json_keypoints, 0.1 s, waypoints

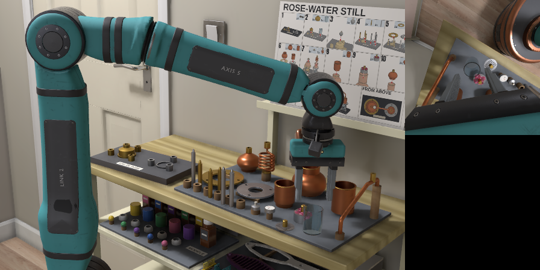R 470 -341 97, 0 1 -100, -79 62 0, 56. Camera -443 -1133 598, 58 76 -29, 79 -61 0
{"arm": {"points": [470.3, -341.5, 217.5, 500.4, -364.1, 97.4, 440.5, -317.3, 97.6]}}

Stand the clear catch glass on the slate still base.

{"arm": {"points": [469.8, -342.7, 208.4, 500.1, -366.1, 88.5, 440.4, -319.2, 88.4]}}
